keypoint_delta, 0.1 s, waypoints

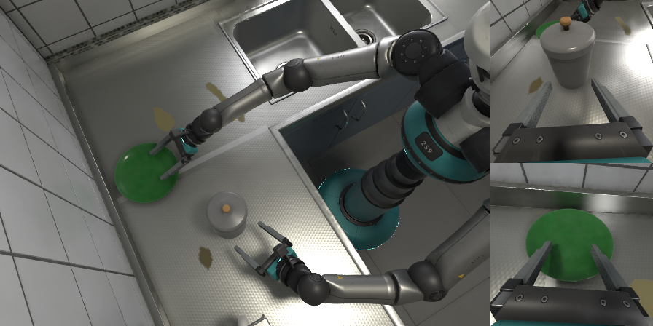R -262 999 379, -74 56 -36, -43 1 90, 80. L 18 944 146, -60 56 58, 70 0 72, 80. Camera 1831, 0 93 36, 100 0 0

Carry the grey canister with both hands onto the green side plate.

R500513501500500501500499501 L500500500
